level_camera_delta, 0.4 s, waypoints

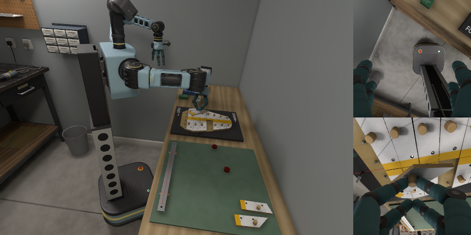R 166 570 1018, -12 91 -39, 95 -1 -31, 9, tips 18 -12 131, 19 13 131, -19 7 130, -19 -6 131. L -113 386 1347, 0 100 0, 40 0 -91, 112, tips 19 66 131, 19 -66 131, -19 -66 131, -19 66 131. Base. Camera 678, 3 54 84, 100 -5 0

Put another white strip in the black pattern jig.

R443502547500412500491t500504498i500494498m500497499r500504498 L500500500500500500500 B500500500
